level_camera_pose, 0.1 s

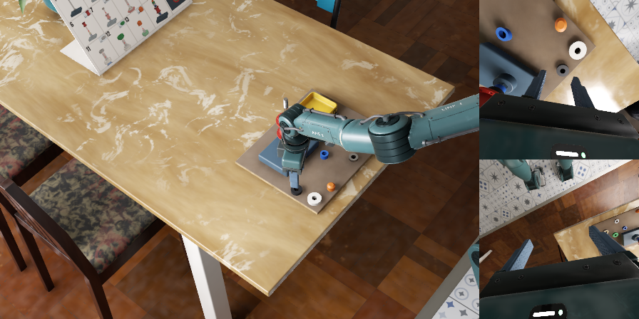R 507 1209 1312, 0 100 0, -79 0 -61, 110. L 7 1504 1151, -1 100 0, -26 0 -96, 50. Camera 1573, -7 78 63, 100 9 0
R627802578500600500421500439110 L502876538499600500474500404050

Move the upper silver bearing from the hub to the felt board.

L504865543500600500474500404050
